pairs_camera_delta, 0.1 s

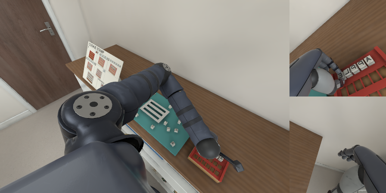R 476 140 117, 0 68 73, 86 -38 35, 96, tips 15 -12 123, 21 106 124, 4 106 125, -13 107 122, -28 104 102. L 297 244 595, 3 65 76, -66 58 -48, 2, tips 15 -35 124, 16 -60 125, 7 -45 62, -10 -43 56, -22 -42 51. Base. Head 59 47. Camera 652, 0 -68 -73

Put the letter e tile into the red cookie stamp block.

R: position x=+0 y=+0 z=+0 | L: position x=+0 y=+0 z=+0 grip=+2 thumb thumb_x=+0 thumb_y=+2 thumb_z=+0 index index_x=+0 index_y=-2 index_z=+0 middle middle_x=+0 middle_y=+0 middle_z=+1 ring ring_x=+0 ring_y=+0 ring_z=+0 little little_x=+0 little_y=+0 little_z=+0 | base forward=+0 left=+0 turn_left=+0.0 | head pan=-0.1 tilt=+0.0
